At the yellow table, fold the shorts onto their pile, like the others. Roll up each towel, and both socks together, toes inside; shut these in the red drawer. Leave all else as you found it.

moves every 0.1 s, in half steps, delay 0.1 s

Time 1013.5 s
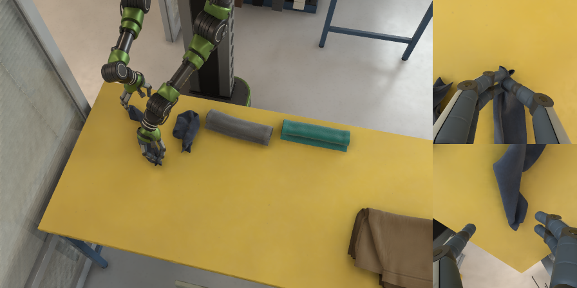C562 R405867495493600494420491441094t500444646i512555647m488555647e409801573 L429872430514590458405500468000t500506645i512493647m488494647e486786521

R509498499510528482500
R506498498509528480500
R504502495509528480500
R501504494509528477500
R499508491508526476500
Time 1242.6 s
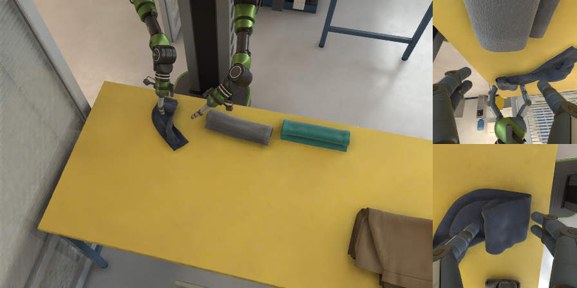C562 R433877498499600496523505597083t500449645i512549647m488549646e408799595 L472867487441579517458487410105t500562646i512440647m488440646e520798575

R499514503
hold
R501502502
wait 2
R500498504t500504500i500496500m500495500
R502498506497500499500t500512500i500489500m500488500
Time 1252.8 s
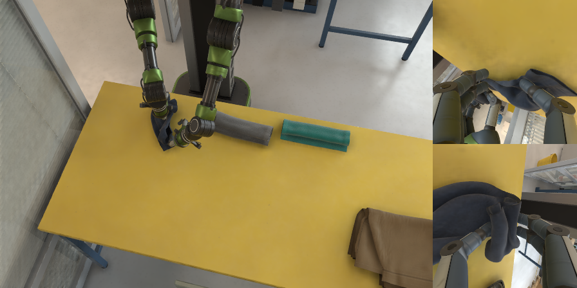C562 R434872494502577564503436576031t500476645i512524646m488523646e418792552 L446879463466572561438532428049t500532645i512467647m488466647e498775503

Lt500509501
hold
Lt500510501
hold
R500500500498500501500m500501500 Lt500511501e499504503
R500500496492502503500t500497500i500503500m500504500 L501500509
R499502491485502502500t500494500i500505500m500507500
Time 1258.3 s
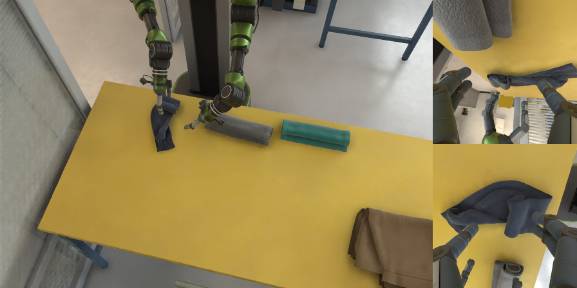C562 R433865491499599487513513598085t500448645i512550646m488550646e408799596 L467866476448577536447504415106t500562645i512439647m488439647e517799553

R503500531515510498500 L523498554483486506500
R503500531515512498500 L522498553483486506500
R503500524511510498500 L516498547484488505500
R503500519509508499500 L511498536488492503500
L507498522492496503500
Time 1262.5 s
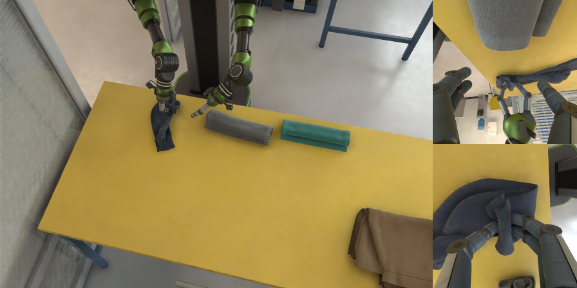C562 R436878495503600506539493592015t500484646i512516647m488516647e411799586 L472866488440578517457487411106t500562645i512439647m488439647e520798576

R503500508498500501500t500506500i500495500m500495500
R503500508t500506500i500495500m500494500
R503500508498500501500t500506500i500494500m500494500
R503500508t500507499i500493499m500493499
Rt500502499i500492499m500492499
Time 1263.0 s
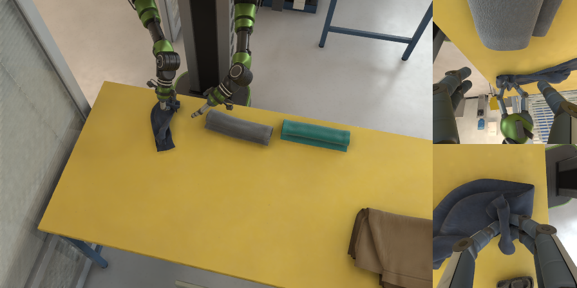C562 R437878497502600505539494592007t500488647i512512648m488512648e411799587 L472866488440578517457487411106t500562645i512439647m488439647e520798576

Ri500491498m500491498
Rt500508497i500494498m500494498
Rt500513495i500493496m500493496
Rt500516494i500491496m500491496
hold
Rm500490496
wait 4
R499496503502498499500
R499494503505498497500
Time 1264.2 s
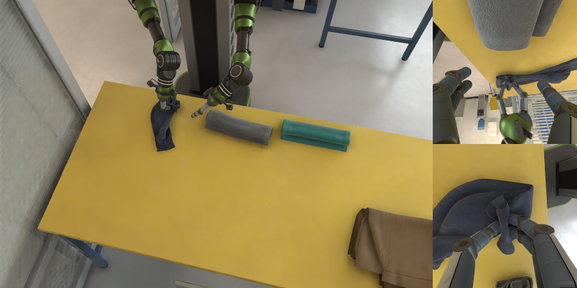C562 R437878497502600505539494592005t500488647i512510648m488510648e411799587 L472866488440578517457487411106t500562645i512439647m488439647e520798576

R499490503513498494500
R499488503517498494500
R499486506521496492500
R500486507521496492500
R500484507521494492500
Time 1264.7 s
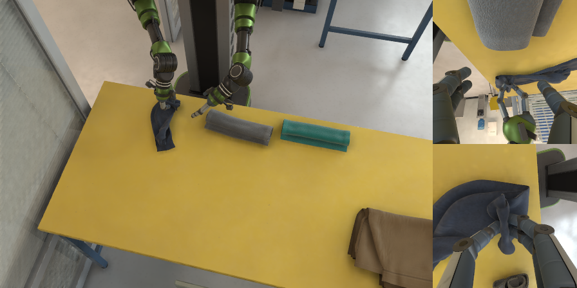C562 R437876498506599516537483591005t500488647i512510648m488510648e412799585 L472866488440578517457487411106t500562645i512439647m488439647e520798576

R501484509521494492500
R503486512521494492500
R503486512521494492500i500490495
R504486517521494492500
R503486519523494492500
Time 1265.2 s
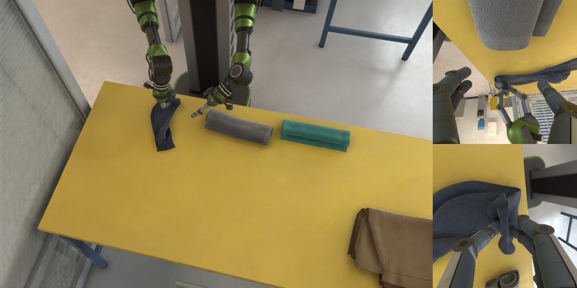C562 R437873500511594532531466589005t500488647i512511648m488510648e413799580 L472866488440578517457487411106t500562645i512439647m488439647e520798576

R504488521523494492500
R506490520522492493500
R505492523522492493500
R505496523522490493500
R505498527522490493500
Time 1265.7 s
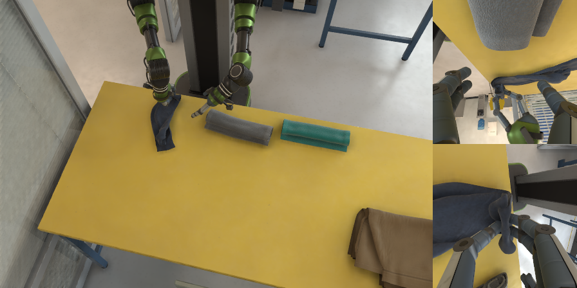C562 R438871505513587547524451584005t500489647i512511648m488511648e414799575 L472866488440578517457487411106t500562645i512439647m488439647e520798576

R507500529520490494500
R507500533520490494500
R507500533520490494500
R507500529516492495500
R505500523512494497500
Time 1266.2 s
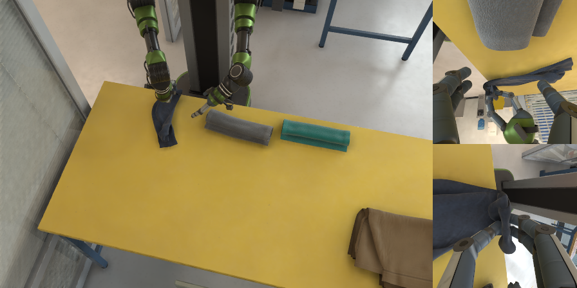C562 R440871511513579559517439578005t500489646i512512648m488511648e415798573 L472866488440578517457487411106t500562645i512439647m488439647e520798576

R502500515508496497500
hold
hold
hold
R501502502
R501506502
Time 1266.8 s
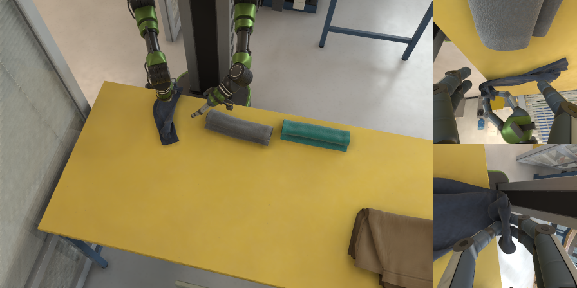C562 R440871513512576563514436575005t500489646i512512648m488511649e415798573 L472866488440578517457487411106t500562645i512439647m488439647e520798576

R500510500502498499500
R500512500
R499512498
R499512498500498500500
R498510497
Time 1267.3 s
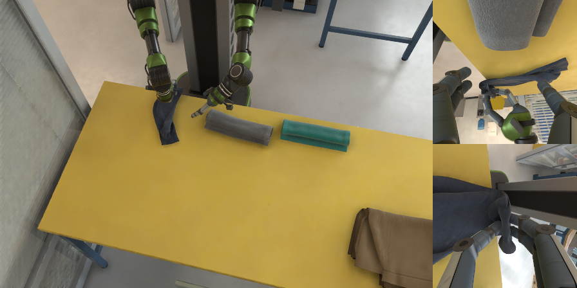C562 R440873513512576564514435575005t500489646i512512648m488511649e415798571 L472866488440578517457487411106t500562645i512439647m488439647e520798576

R498510497500498500500
R497510495500498500500
R498510494
R498508494500498500500
R498508494
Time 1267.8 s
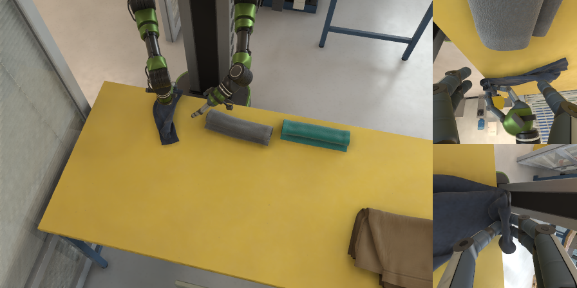C562 R440875511511576564513435575005t500489646i512512648m488511648e416797569 L472866488440578517457487411106t500562645i512439647m488439647e520798576

hold
hold
hold
hold
R499498503491498501500
R500498500482498505500
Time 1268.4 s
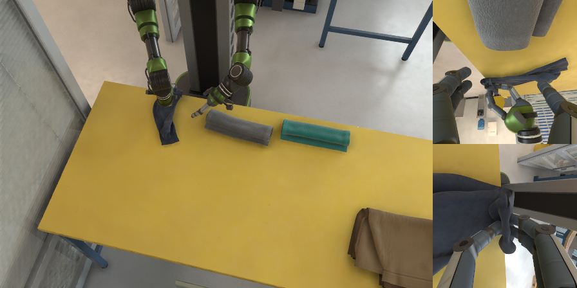C562 R439876510511576564512435575005t500489646i512512648m488511648e416797568 L472866488440578517457487411106t500562645i512439647m488439647e520798576

R501500502473498505500
R499500503468500506500
R499502503464500506500
R498500501464500506500
R498500501464500506500
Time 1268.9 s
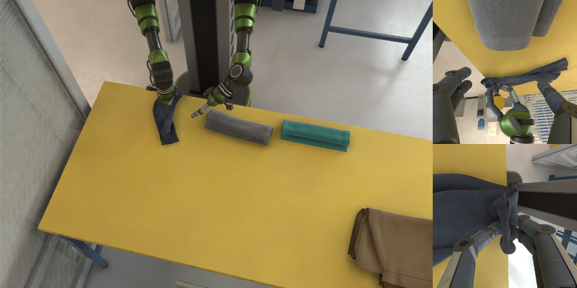C562 R439877510508586550514449585005t500489647i512511648m488511648e414799578 L472866488440578517457487411106t500562645i512439647m488439647e520798576

R501500502464500506500
R499500503462500507500
R499500503461500506500
R499500503465500505500
R500500504472498504500
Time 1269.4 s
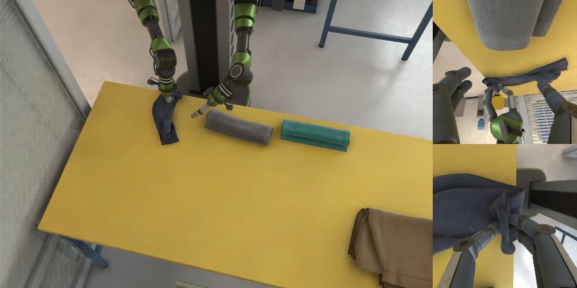C562 R439877509503597525515475596005t500488647i512511647m488511648e410799591 L472866488440578517457487411106t500562645i512439647m488439647e520798576

R501500502481498503500
R501500502
hold
hold
hold
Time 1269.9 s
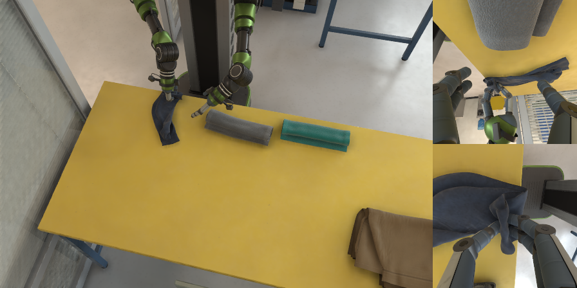C562 R439877509501599512515488598005t500488647i512510647m488510648e407799596 L472866488440578517457487411106t500562645i512439647m488439647e520798576

R499500503491502501500t500511495i500492497m500492496
R498500501485502502500t500499498i500503499m500503498
R498500501478502502500t500486499i500514500m500515499
R500500500476500503500t500482499i500518500m500518500
R500498500476500503500t500483499i500517500m500517500
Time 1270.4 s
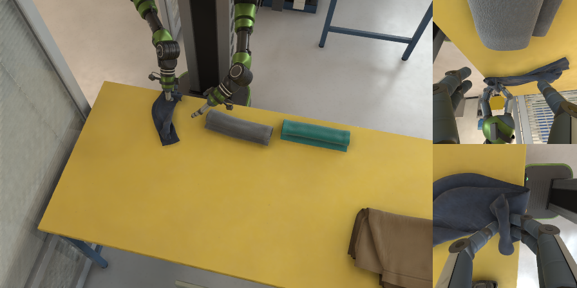C562 R439877509501600503516497599019t500481646i512517647m488518647e405798599 L472866488440578517457487411106t500562645i512439647m488439647e520798576

R500498500479500504500t500492500i500509500m500509500
R499498498479502504500t500498500m500503500
R501498497481500503500
R499496498481500503500
R501496497483500503500
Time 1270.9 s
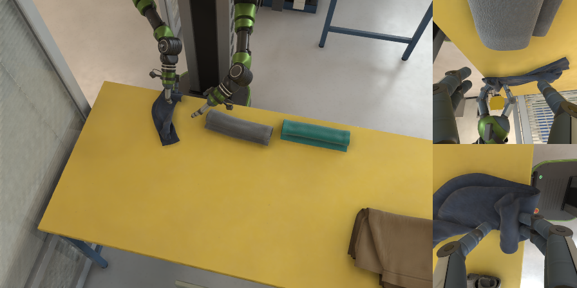C562 R439877508498599488516512598042t500470646i512529647m488529647e402797603 L472866488440578517457487411106t500562645i512439647m488439647e520798576

R499496498485500502500
R501496497487500501500
R499496498487500501500
R501496497488500503500
R499496498489500502500
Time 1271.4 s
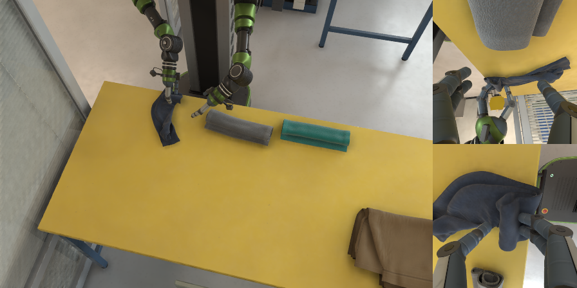C562 R439876507496597477516523596042t500470646i512529647m488529647e399797605 L472866488440578517457487411106t500562645i512439647m488439647e520798576

R501496497491500501500
R499496498
hold
R500498500498500501500
hold
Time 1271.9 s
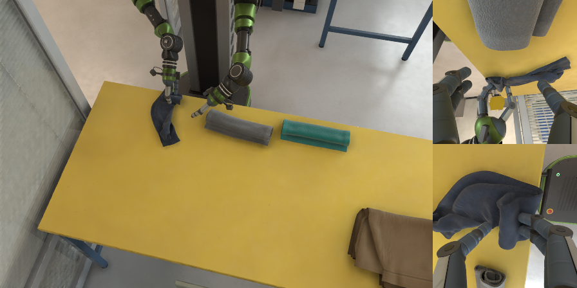C562 R439876506496596473516527595042t500470646i512529647m488529647e399797605 L472866488440578517457487411106t500562645i512439647m488439647e520798576

hold
hold
R499502503
R499506503
R498508501
R501508502
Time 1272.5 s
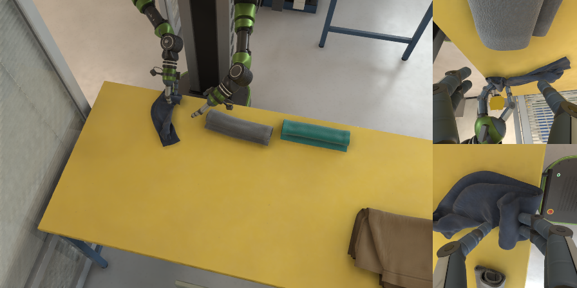C562 R439876506496596473516528595042t500470646i512529647m488529647e399797605 L472866488440578517457487411106t500562645i512439647m488439647e520798576

R500506504
R502504511498500501500
R501502516496500500500
R500500519
R500500519496498500500i500501500
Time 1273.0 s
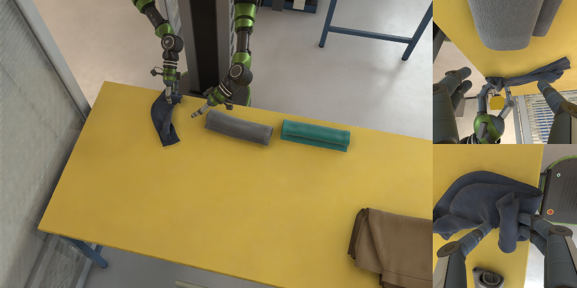C562 R439877507495596472515528595041t500470646i512528647m488529647e398797605 L472866488440578517457487411106t500562645i512439647m488439647e520798576

R499500517496500500500m500501500
R501500516496500500500
R501500513496500500500
R500500512i500502500
R501500509498500501500
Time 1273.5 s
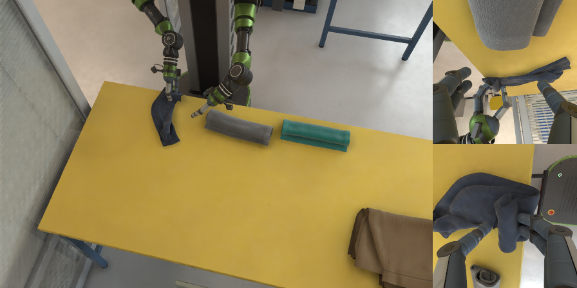C562 R439877510495595469515532594041t500470646i512528646m488528647e395796607 L472866488440578517457487411106t500562645i512439647m488439647e520798576

R500500507498500501500m500501500
Ri500502500
Ri500502500
Rm500502500
hold
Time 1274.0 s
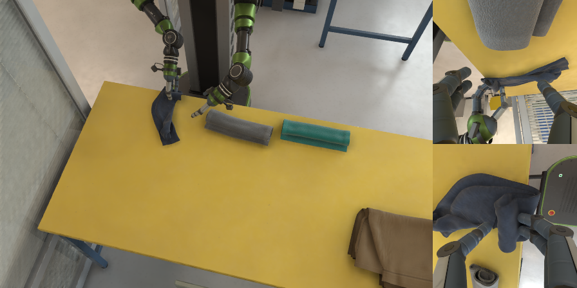C562 R439877511495595468515532593042t500470646i512529647m488529646e395795607 L472866488440578517457487411106t500562645i512439647m488439647e520798576

Ri500502501
hold
Rm500501500
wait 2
R500498500t500499500i500503500m500502500
R501490502t500495500i500508500m500507500
R500480504498502501500i500509500m500507500
R503474508496504500500m500507500
R502474511491504501500i500502500m500501500
R503482519488504503500i500498500m500499500
